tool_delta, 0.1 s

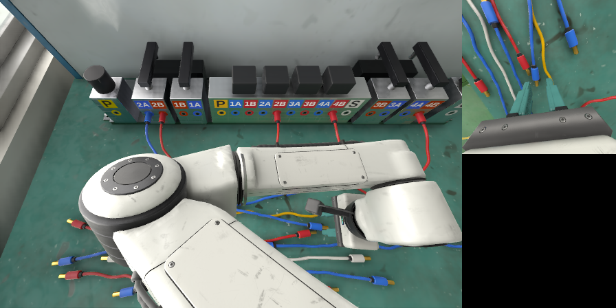R 233 486 26, 0 100 1, 7 -1 100, 30. Base. Head 0 67. Camera 543, 0 92 39, 100 0 0

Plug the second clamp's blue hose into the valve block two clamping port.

R482491508501500507500 B500500500
